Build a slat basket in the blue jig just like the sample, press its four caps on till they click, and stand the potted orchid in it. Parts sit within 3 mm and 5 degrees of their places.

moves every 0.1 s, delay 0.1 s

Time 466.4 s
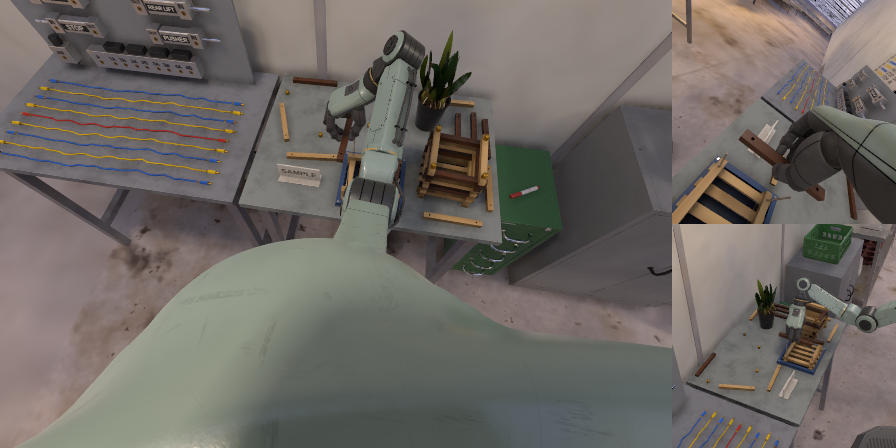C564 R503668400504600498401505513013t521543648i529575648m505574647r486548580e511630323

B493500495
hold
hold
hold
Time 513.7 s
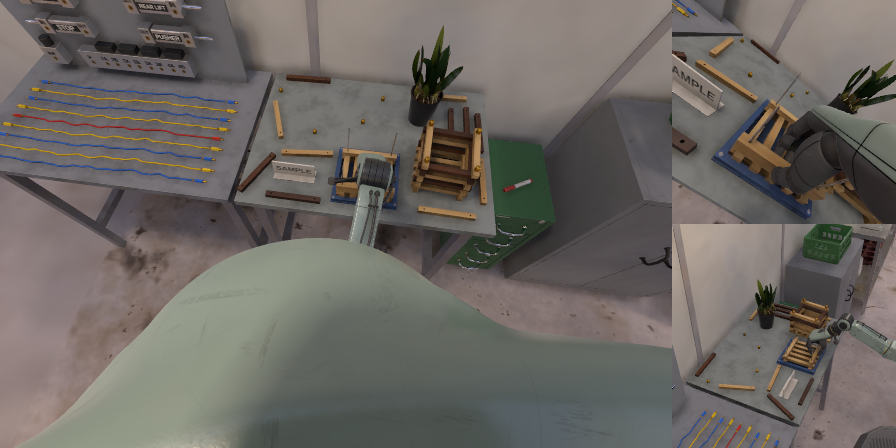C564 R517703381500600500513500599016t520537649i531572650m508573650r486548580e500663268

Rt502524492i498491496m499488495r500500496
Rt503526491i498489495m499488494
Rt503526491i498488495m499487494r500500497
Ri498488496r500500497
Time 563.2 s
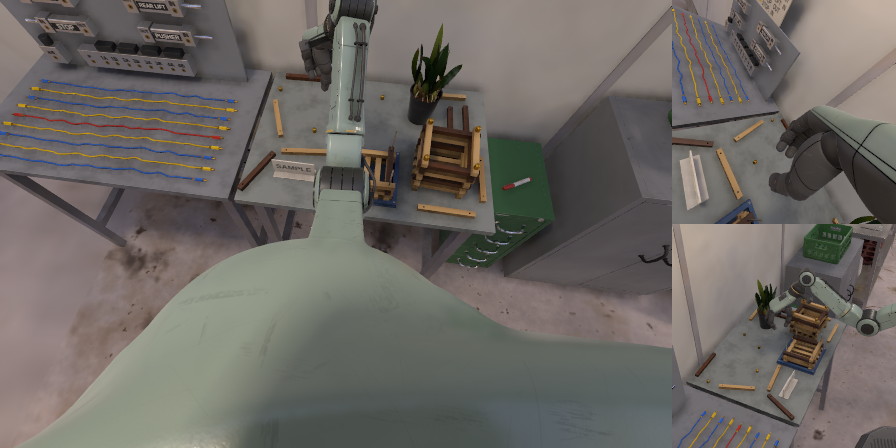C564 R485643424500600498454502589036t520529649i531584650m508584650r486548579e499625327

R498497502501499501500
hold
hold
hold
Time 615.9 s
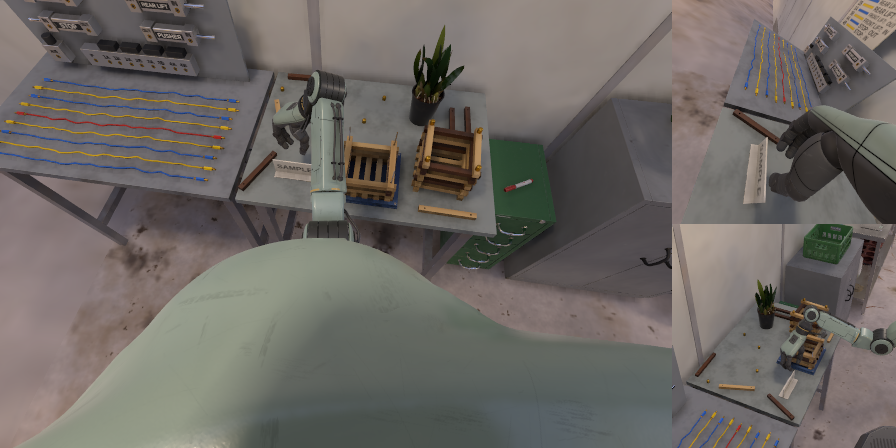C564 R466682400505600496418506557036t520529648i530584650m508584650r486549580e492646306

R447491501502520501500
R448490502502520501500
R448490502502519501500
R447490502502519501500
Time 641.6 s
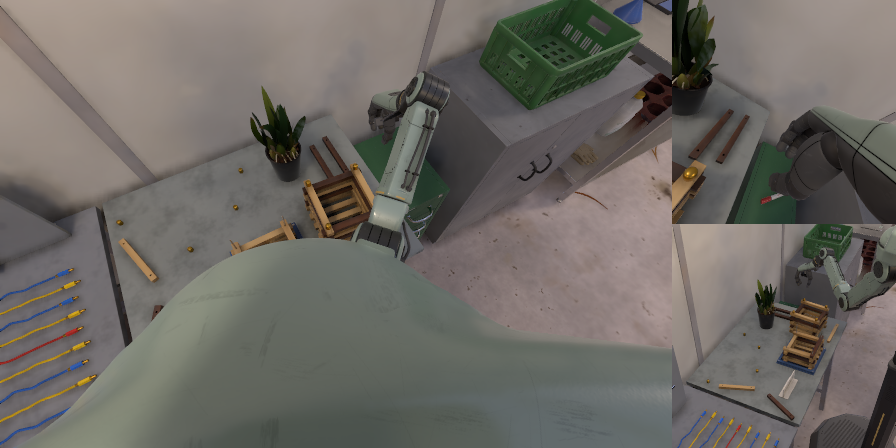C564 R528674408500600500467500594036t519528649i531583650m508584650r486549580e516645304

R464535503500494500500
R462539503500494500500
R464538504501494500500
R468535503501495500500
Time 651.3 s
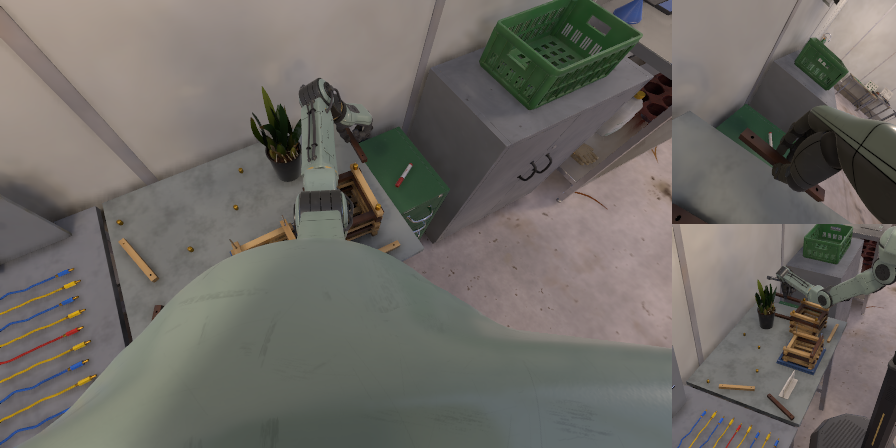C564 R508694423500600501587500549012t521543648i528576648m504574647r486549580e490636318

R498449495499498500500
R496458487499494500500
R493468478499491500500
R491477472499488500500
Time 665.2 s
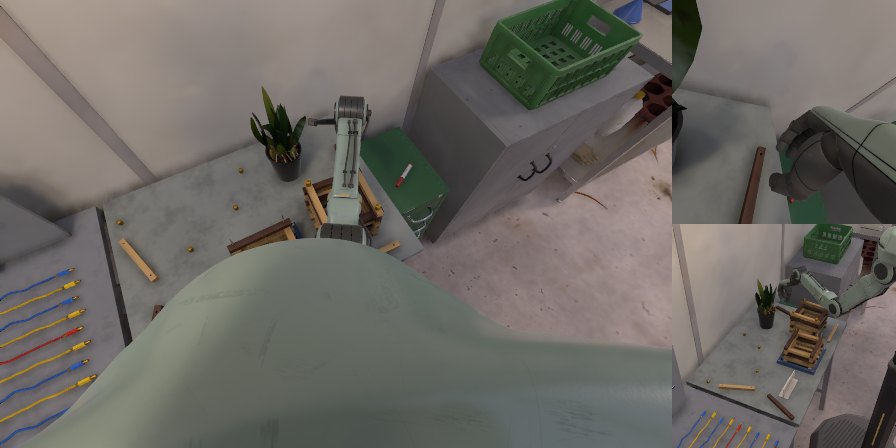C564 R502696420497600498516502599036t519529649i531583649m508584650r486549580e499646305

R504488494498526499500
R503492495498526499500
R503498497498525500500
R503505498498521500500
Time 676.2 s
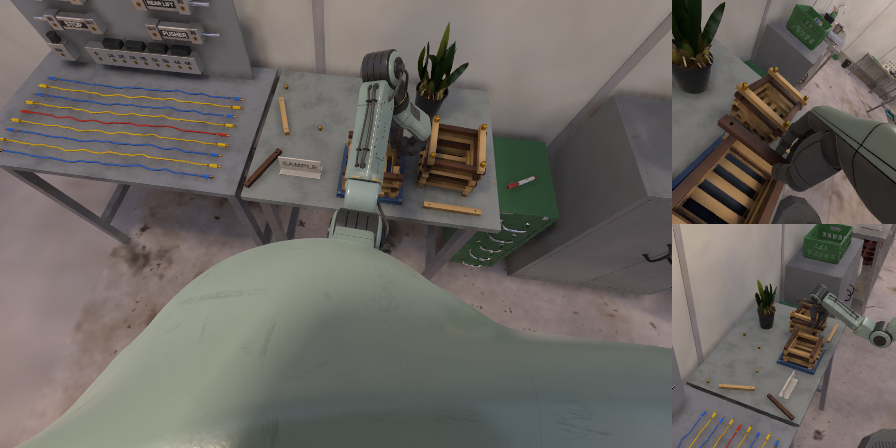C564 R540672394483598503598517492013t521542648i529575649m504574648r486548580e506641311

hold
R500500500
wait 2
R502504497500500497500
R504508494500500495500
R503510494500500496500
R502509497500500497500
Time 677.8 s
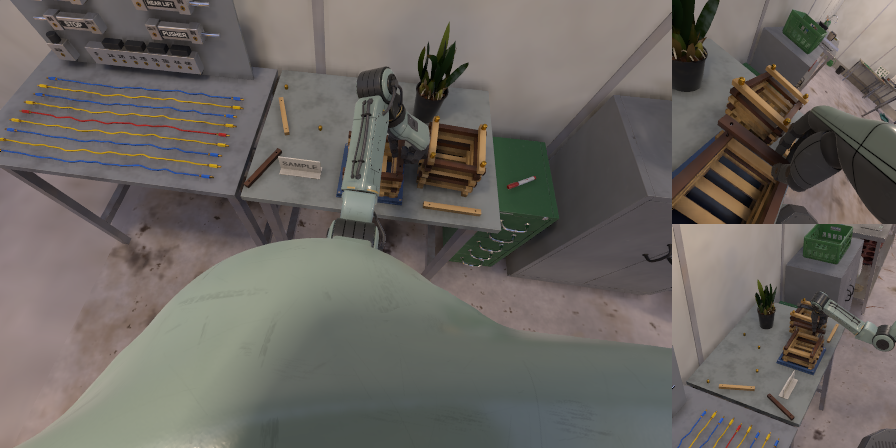C564 R542679392489599503599511492013t521542648i529575649m504574648r486548580e505645307

R500513500
R500506499
hold
hold
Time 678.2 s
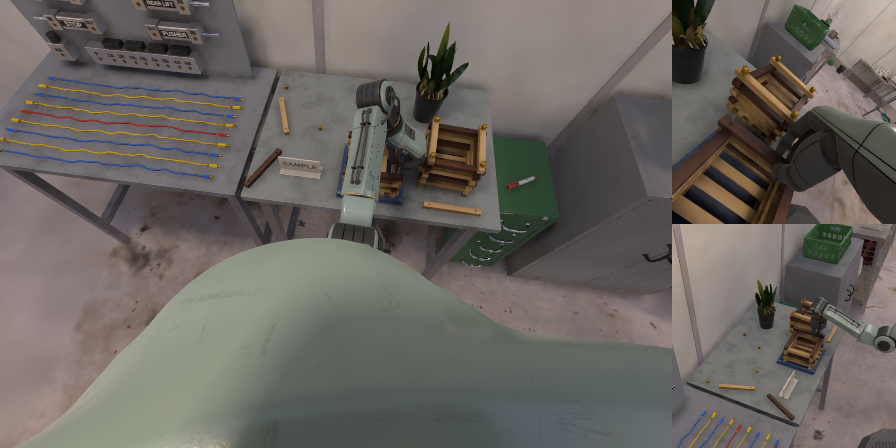C564 R542687391489599503599511493013t521542648i529575649m504574648r486548580e504646305

R500501500
Rt501512496i499493498m500495498
Rt500504499i500498499m500498499
Rt500499500i500501500m500501500
hold
Rt500499500i500501500m500501500
Ri500501500m500501500
Rt500498500i500503500m500503500
Rt500491500i500508501m501508501
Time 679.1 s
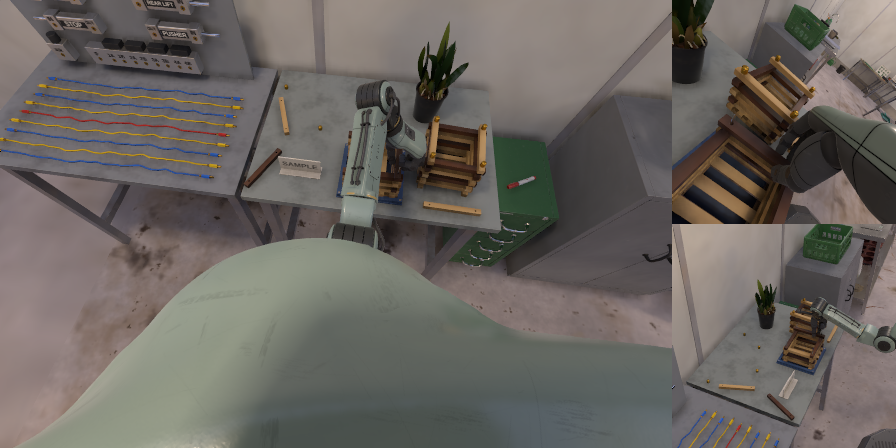C564 R542687391489599503599511492017t521540649i529576649m504575648r486548580e504646305

Rt499488500i501508501m502509501
Rt499491500m503507501
Ri501501500m503503501
Rt499499500m502500501
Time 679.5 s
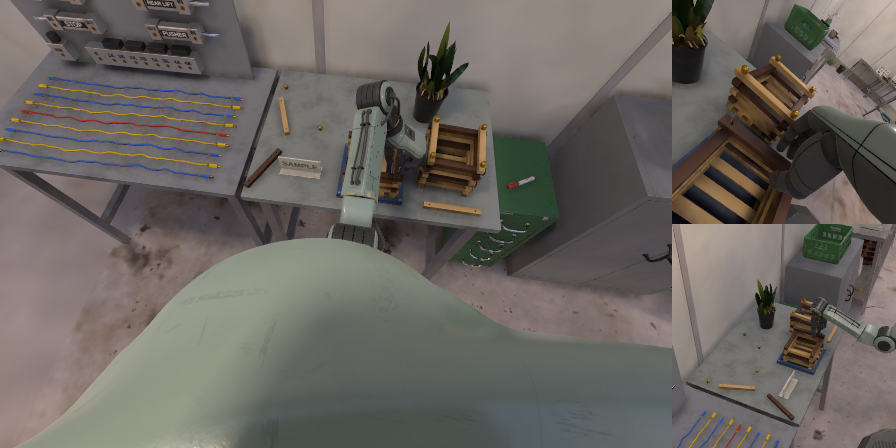C564 R542687391489599503599511492034t521531649i530584650m505583649r486548580e504646305

Ri500499500
Ri500499500
R500499500
hold
R500498500500499499500
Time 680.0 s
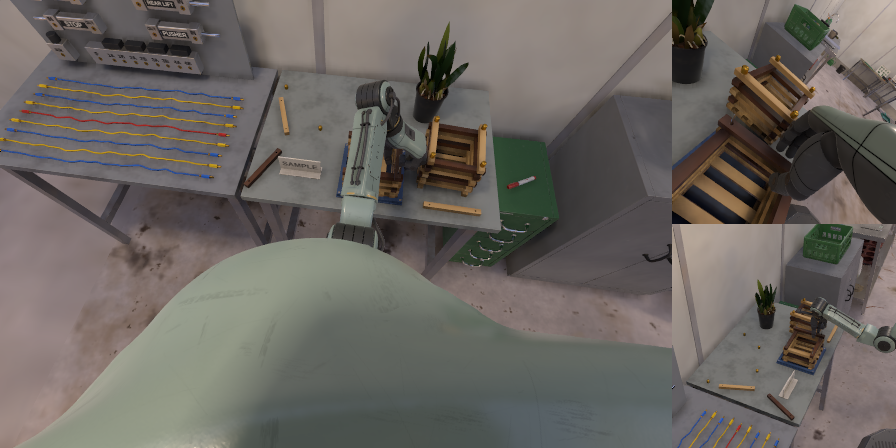C564 R542687391489599503599511492036t520528649i530584650m508584650r486548580e504646305

R500489500500493499500
R499478500500486499500
R500468500500480499500
R500462500500475499500
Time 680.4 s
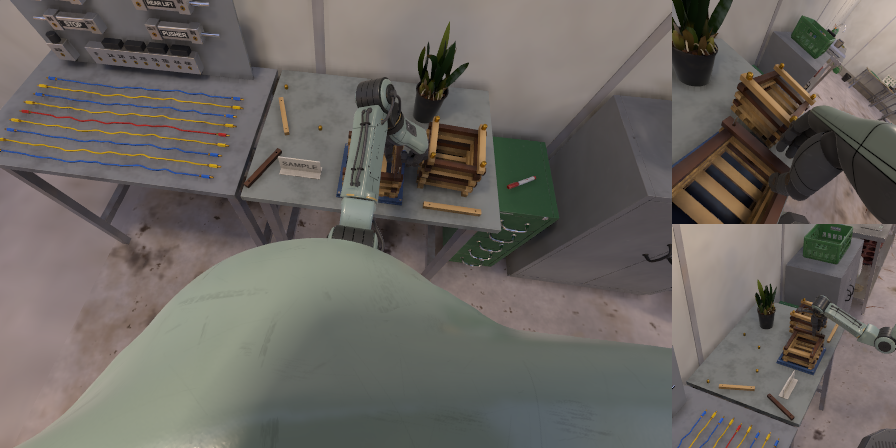C564 R542682391490600502599510503036t520529649i530584650m508584650r486548580e504647304

R497462501500474500500
R494467502500474500500
R487476503500474499500
R479485503500474499500
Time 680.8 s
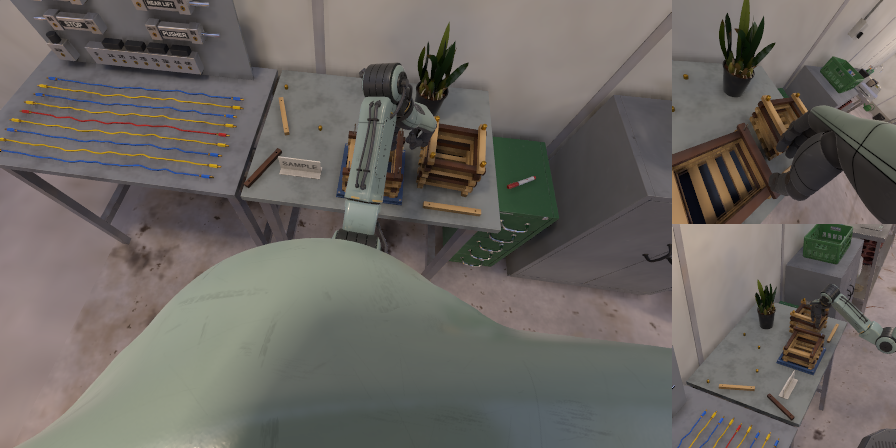C564 R541666392491600498591509541036t520529649i530584650m508584650r486548580e506648302

R469496504500474499500
R462505506501474500500
R456514507501474500500
R453519507501475500500
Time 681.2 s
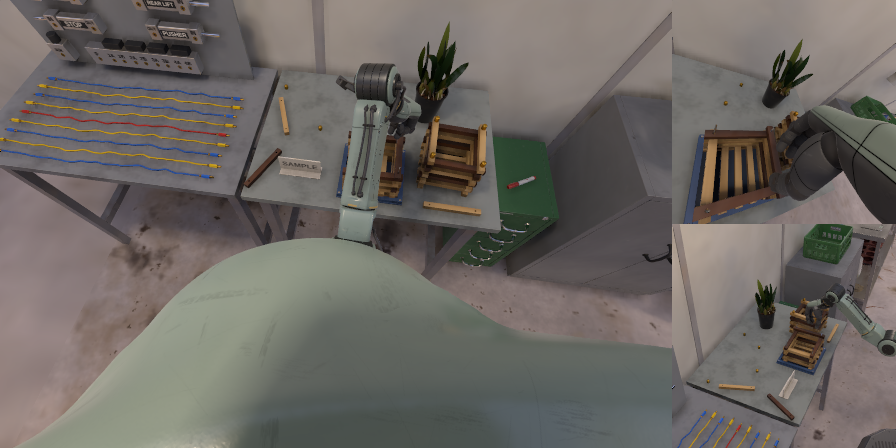C564 R530663393494600496571507570036t520529649i530584650m508584650r486548580e503650299

R451521507501475500500
R450521507501475500500
R451521507501475501500
R451521507501475501500
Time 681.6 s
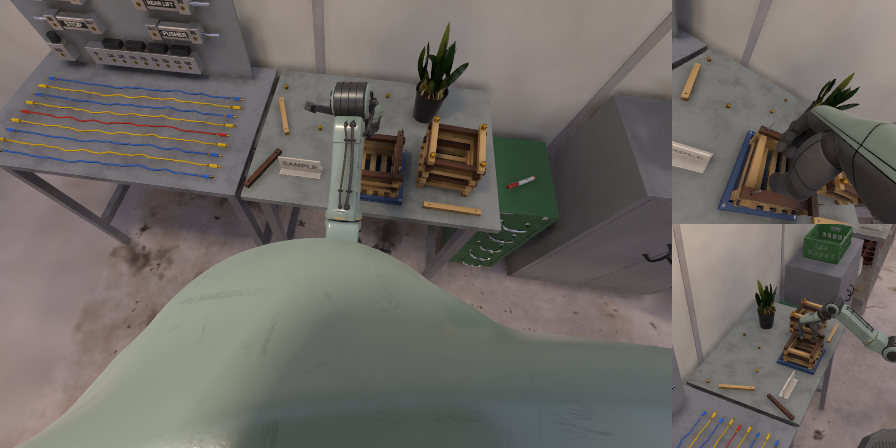C564 R507672396498600495534505594036t520529649i530584650m508584650r486548580e498653294

R451521508501475501500
R451522508502475501500
R451522507502475501500
R451521506501475501500
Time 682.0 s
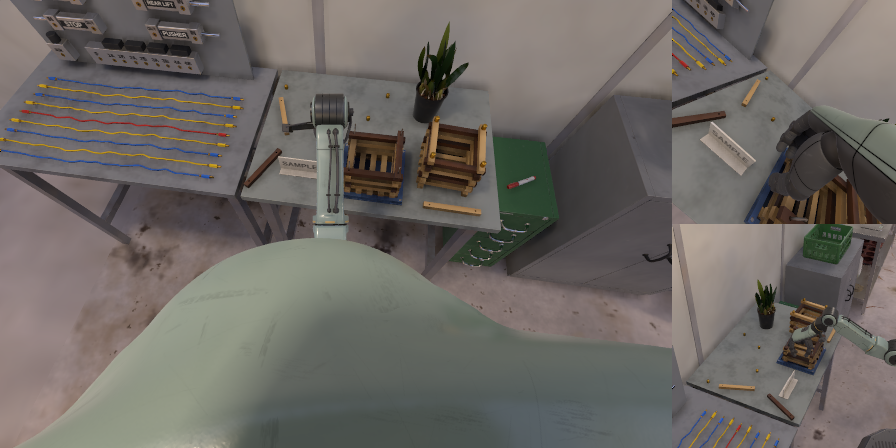C564 R486681400500600496496504600036t520529649i530584650m508584650r486548580e494654292

R451520507501475501500
R451521508501475502500
R451521508501475502500
R451521507502475501500
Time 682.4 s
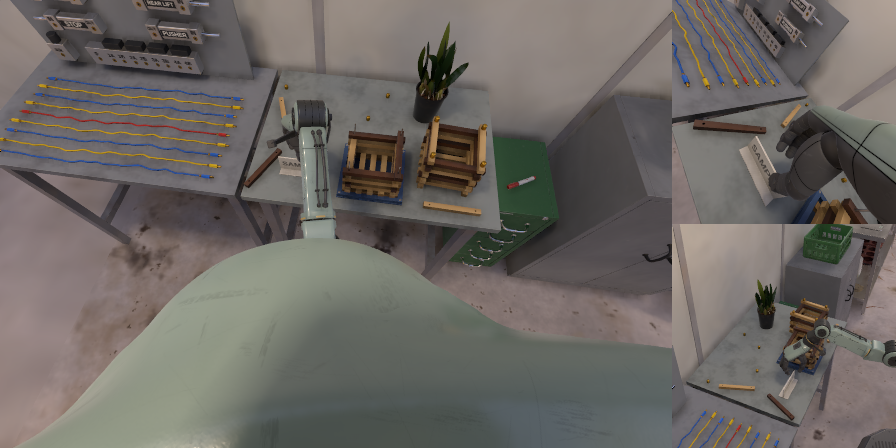C564 R464690402501600497458503591036t520529649i530584650m508584650r486548580e490652296

R451521507502475501500
R452521507501476502500
R456519506501478502500
R465517505501482501500
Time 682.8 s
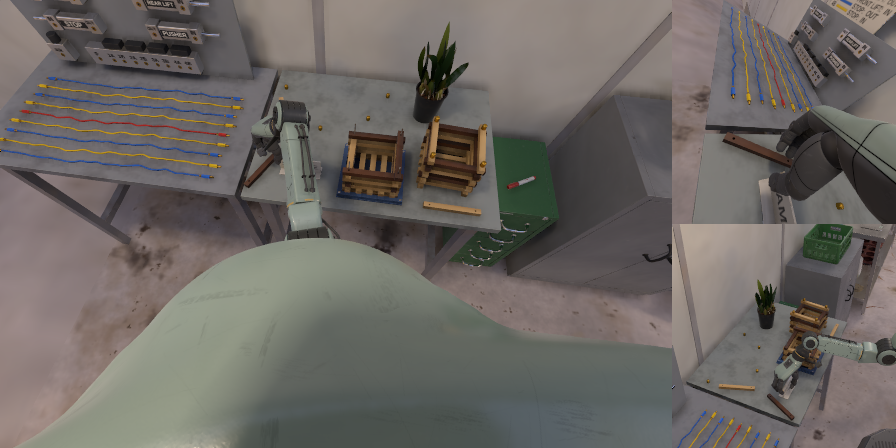C564 R442699405501600499427502569036t520529649i530584650m508584650r486548580e484646305

R479516503501489501500
R492515501
R499509500500499501500
R500503499
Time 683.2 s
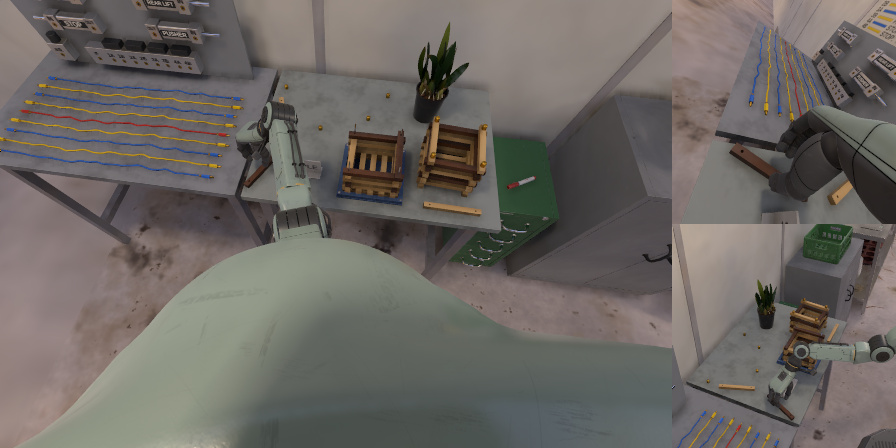C564 R432706407501600500416501554036t520529649i530584650m508584650r486548580e480640311

hold
hold
hold
hold
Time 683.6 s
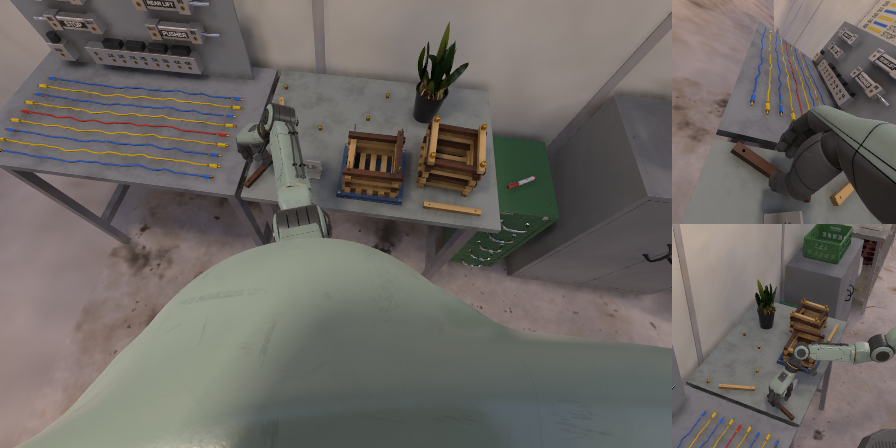C564 R432707407500600500416500554036t520529649i530584650m508584650r486548580e480640311

hold
hold
hold
R501500500
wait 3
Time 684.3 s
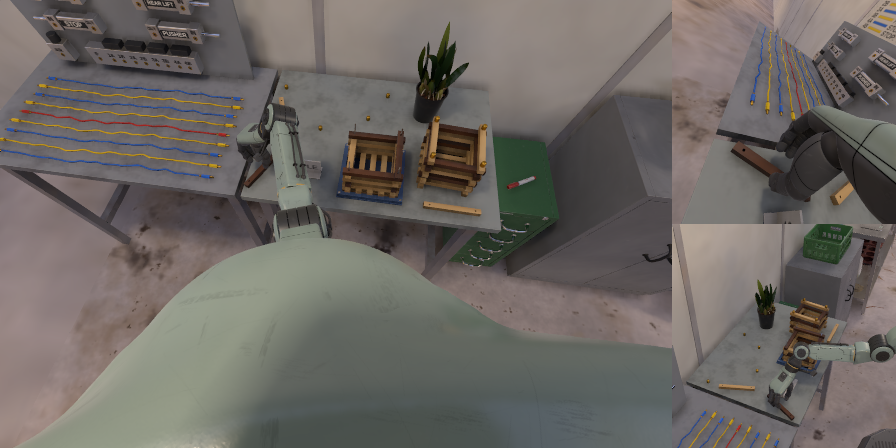C564 R432707407500600500416500554036t520529649i530584650m508584650r486548580e480640311

R500510501500501500500
R501520501
R501522500
R500518500
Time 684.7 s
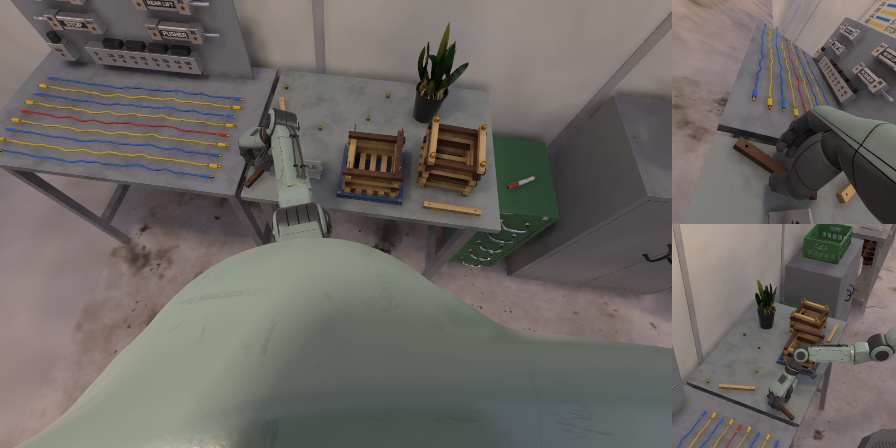C564 R433713407500600500416500555036t520529649i530584650m508584650r486548580e480639312

R500510500
hold
hold
hold
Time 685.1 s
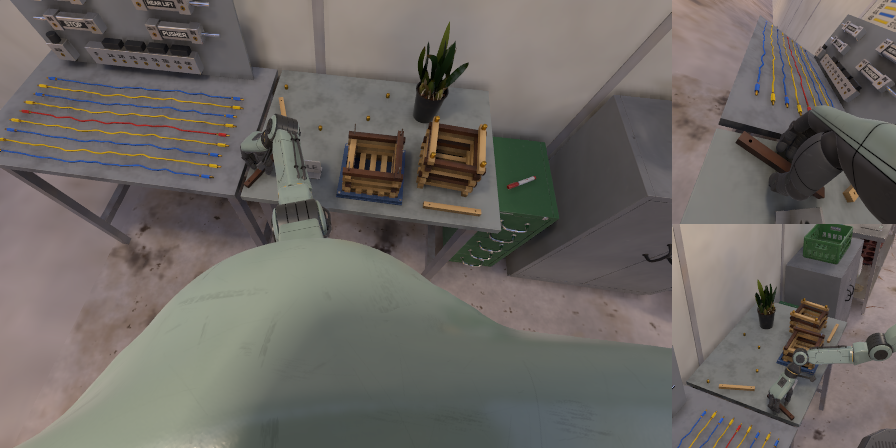C564 R433716407500600500416500554036t520529649i530584650m508584650r486548580e480638313

Rt501509500i497496500m498495500
Rt501512499i498492498m498492497
Rt501515498i499492498m498492497
Rt502515497i500492498m499492497
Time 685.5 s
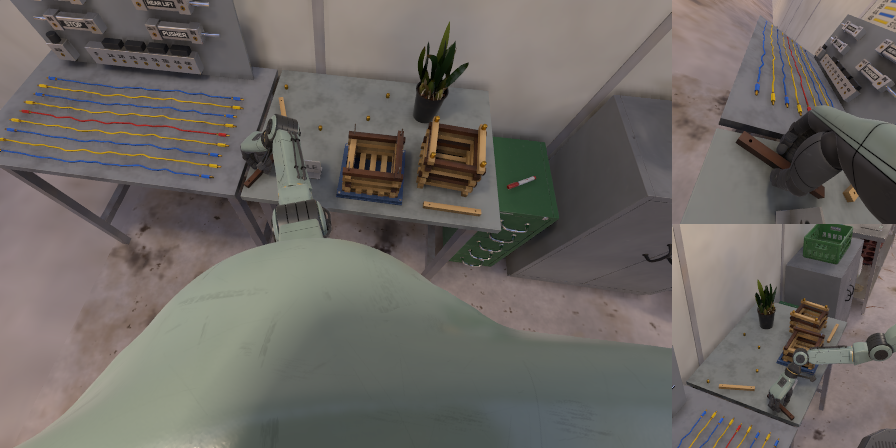C564 R433716407500600500416500555026t520535649i528580650m506580650r486548580e480638313

Rt502514497i500492498m500492497
Rt502515496m500492497
Rt501516495i499492497m500492496
Rt500517494
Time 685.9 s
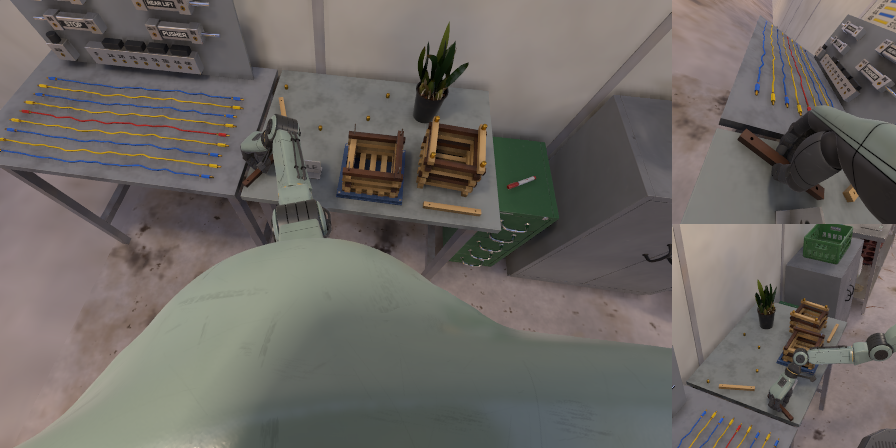C564 R433716407500600500416500555013t522543648i529575648m505574647r486548580e480638313

hold
hold
R500486500
R500470500
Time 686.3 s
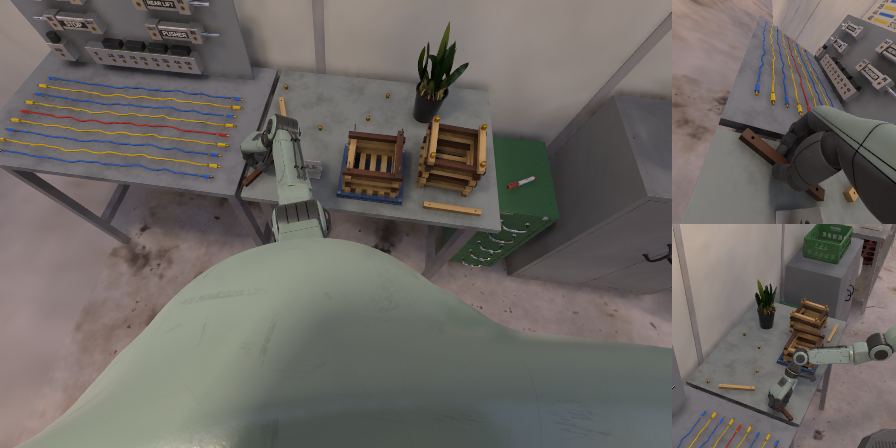C564 R433716407500600500416500555012t521543648i528576648m505574647r486548580e480638313

R502458500
R506453499500499500500
R516453499499497500500
R527458499499495499500
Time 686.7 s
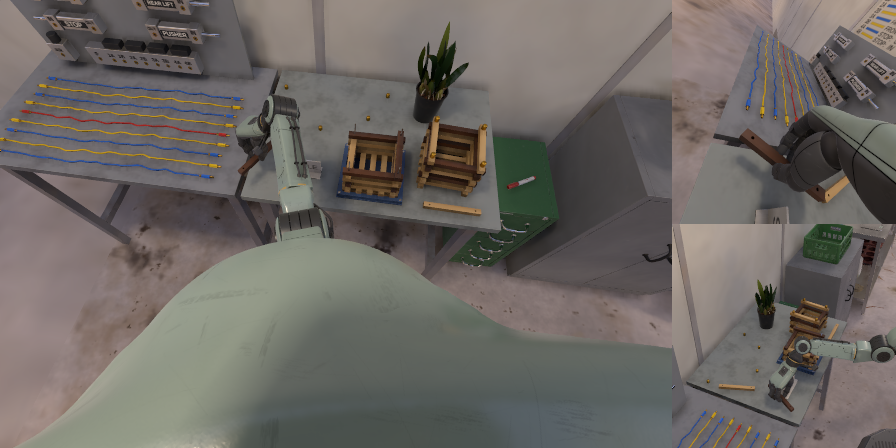C564 R435697407500600501416499554012t521543648i528576648m505574647r486548580e481641310

R539468498499492499500
R547477497498490499500
R550484497498490499500
R552488497498490499500
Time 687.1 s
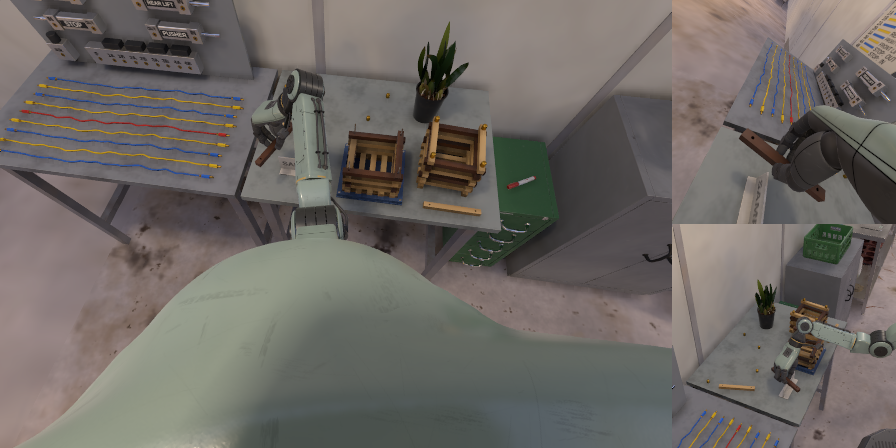C564 R452684406501600500410501543012t521543648i528576648m505574647r486548580e488640312

R552489496498490499500
R552489497498489499500
R552489497498489499500
R552489496499490499500
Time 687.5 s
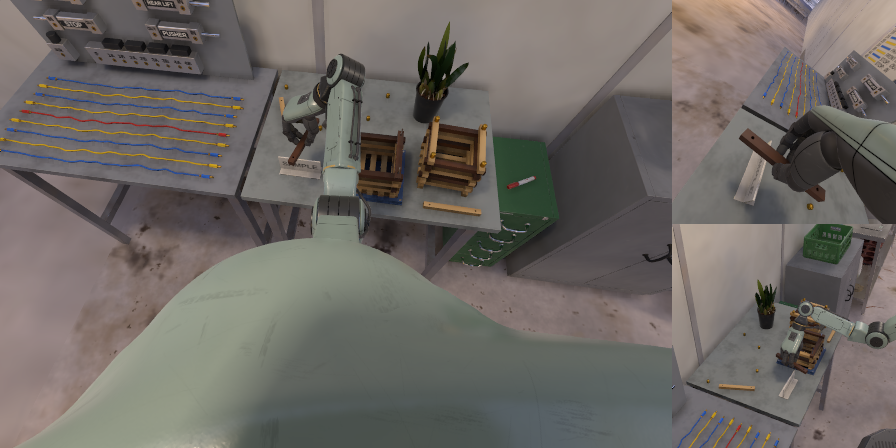C564 R475679404502600499404503528012t521543648i528576648m505574647r486548580e498637316

R552489496499490499500
R551489497498490499500
R546490497498491499500
R539492497499492499500
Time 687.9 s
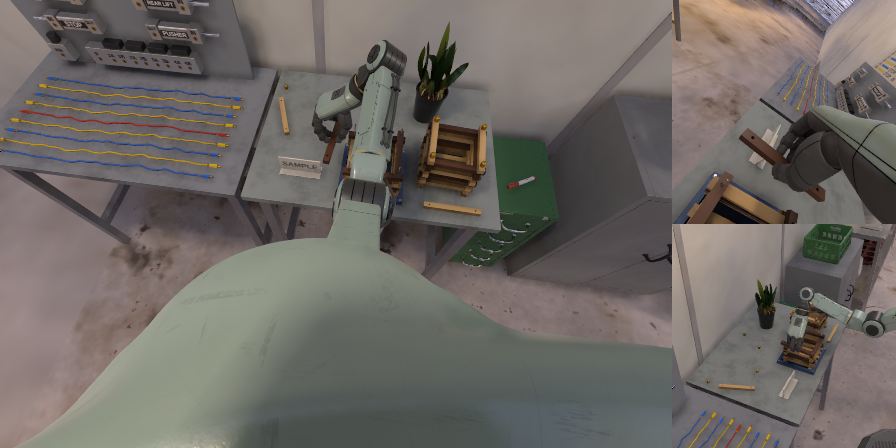C564 R497675403503600498401504514012t521543648i528576648m505574647r486548580e508631321

R528494498500494499500
R518495499499496499500
R509497499
R502499500500500499500
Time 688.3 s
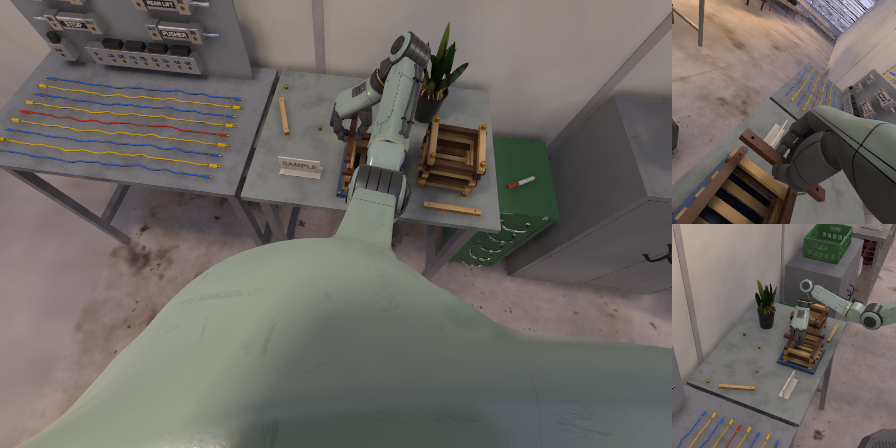C564 R508672403504600498400504506012t521543648i528576648m505574647r486548580e515625324

R500500500
hold
hold
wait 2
R500506500500499501500
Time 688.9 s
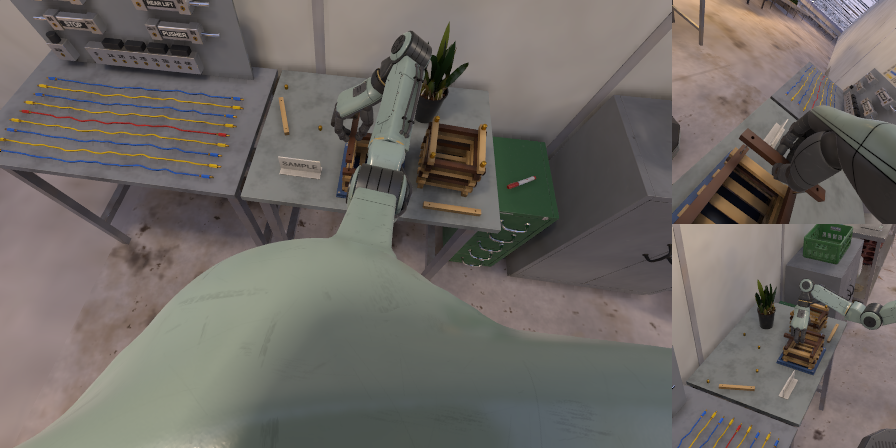C564 R508672402505600498400505506012t521543648i528576648m505574647r486548580e515625324

R501512500499499502500
R501511500
R500508501
R500507500
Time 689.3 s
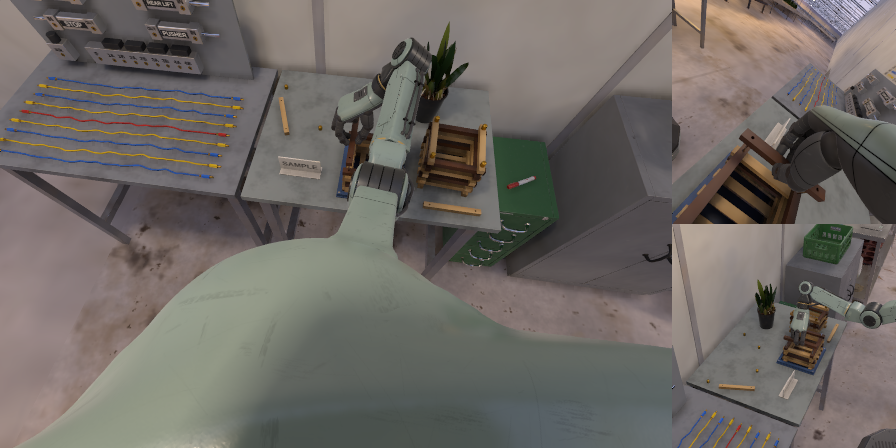C564 R508676402503600497400503505012t521543648i528576648m505574647r486548580e516624325

R500506500
hold
R500501500
hold
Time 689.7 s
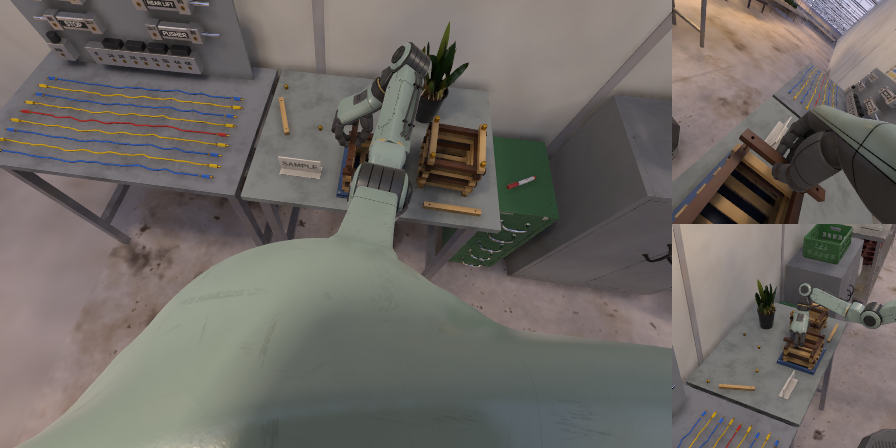C564 R508679403503600497400503505012t521543648i528576648m505574647r486548580e516624325

hold
R500511499
R500521499
R500520500
R500513500
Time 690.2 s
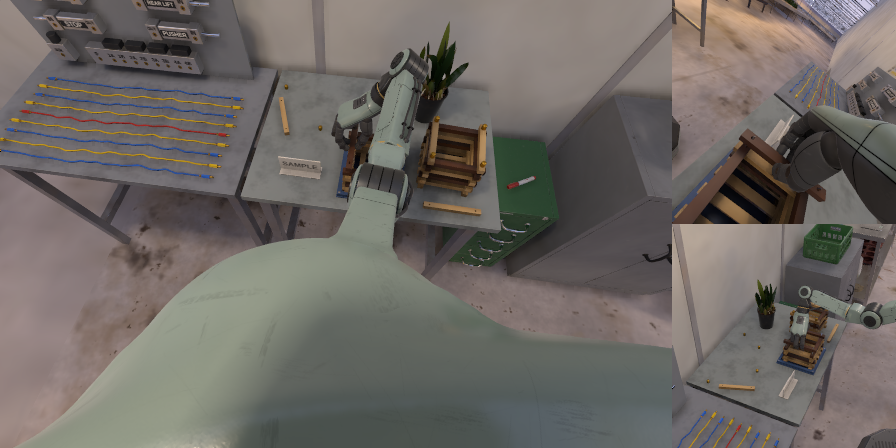C564 R508682403503600497400503505012t521543648i528576648m505574647r486548580e516625325

R500507500
hold
hold
Rt500512496i500494498m500495498
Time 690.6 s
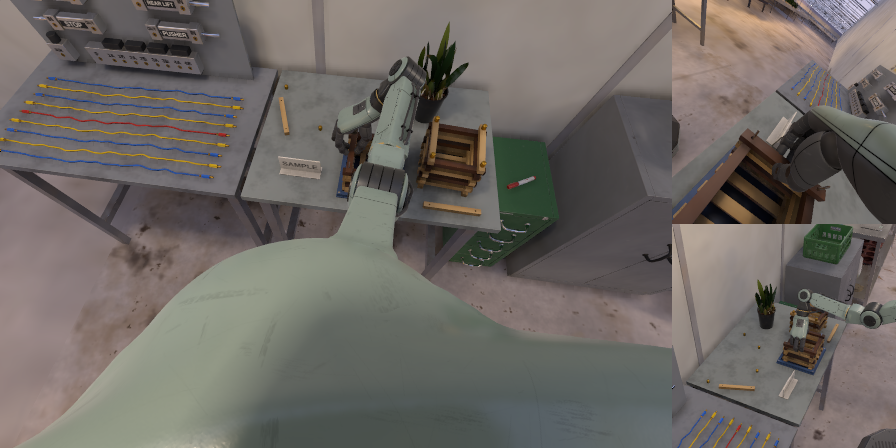C564 R508687403503600497400503505012t521543648i528576648m505574647r486548580e516624325

Rt500504499i500498500m500498500
Rt500499500i500501500m500501500
hold
Rt500499500i500501500
Ri500501500m500501500
Rt500499500i500501500
Rm500501500
hold
R500499500
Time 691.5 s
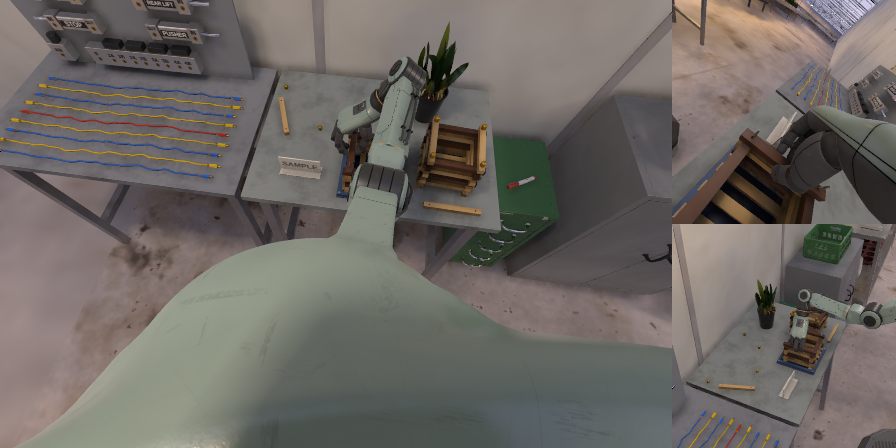C564 R508687403503600497400503505018t521541648i528578648m504576647r486548580e516625325

R500497500t499495500i501501500m501502501
R501485499t499493500i502502501m502503502
R504472498500501500500m503503502
R515465494500507501500t499496500
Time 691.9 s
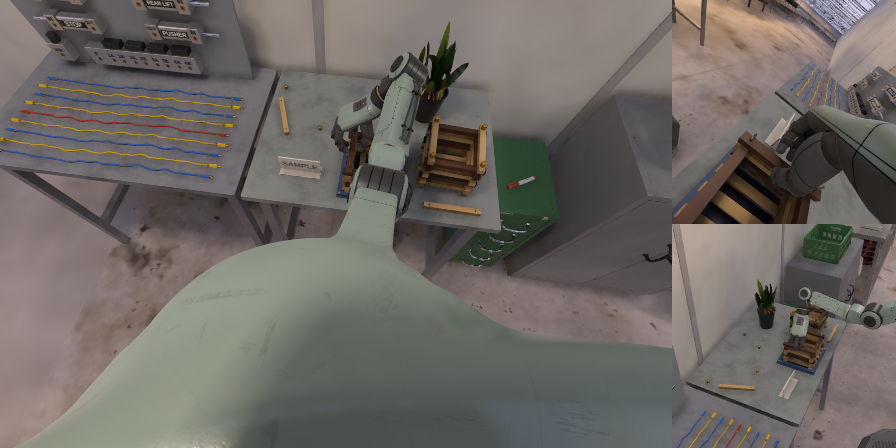C564 R509682402503600498400503505025t520536648i530580649m506579648r486548580e516625324

R526465488501513501500i501499500m502500501
R538475482501517501500i501499501m501500501
R546487479501521501500
R550495478501523501500
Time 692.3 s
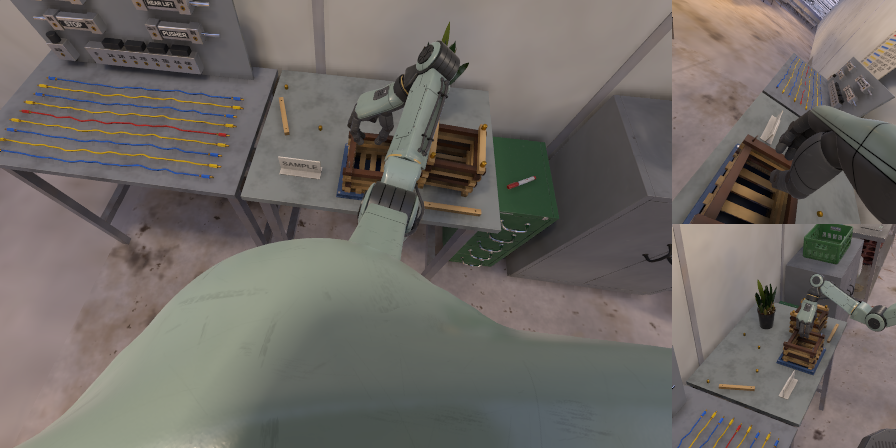C564 R522670397502600499403502526027t520533648i531580650m508580650r486548580e521631318

R550497478501524501500
R550497477501524501500
R549496477501523501500
R550496478501523501500
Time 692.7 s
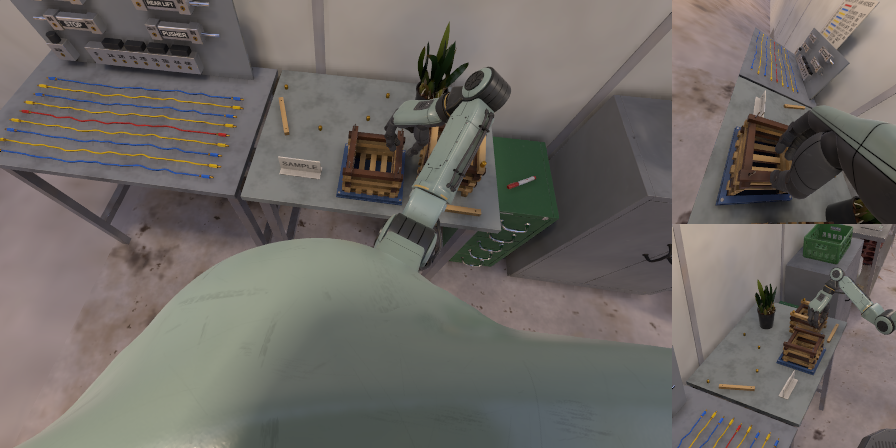C564 R544668387500600501419499559027t520533648i531580650m508580650r486548580e529639305

R550497478501523500500
R550497478501523500500
R549497478501523500500
R546502480502524500500
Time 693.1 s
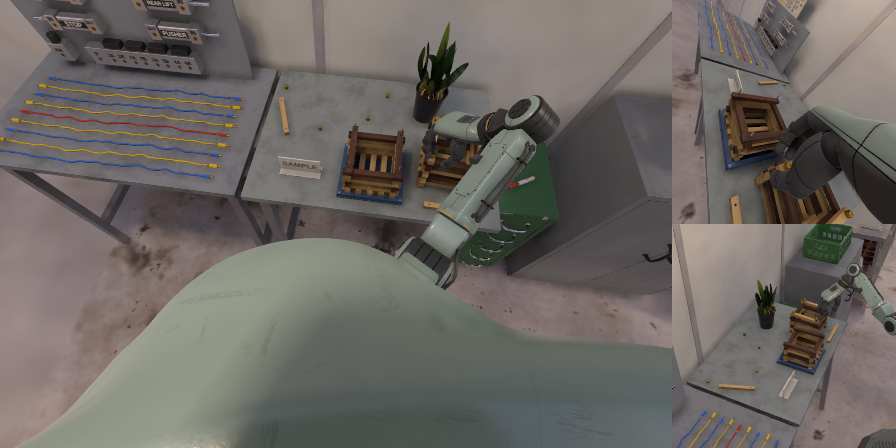C564 R566666378499600503445497583027t520533648i531580650m508580650r486548580e536643295

R541509481502524500500
R531517485501520500500
R521523490501517500500
R512529495501515500500
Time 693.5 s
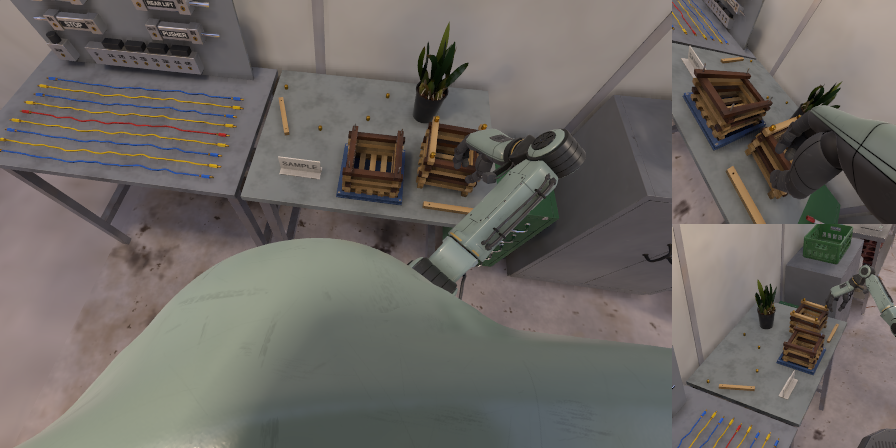C564 R583671371499600506475494597027t520533648i531580650m508580650r486548580e537647286

R506532497501513499500
R502534499500511499500
R500534500501509500500
R499534500501509500500
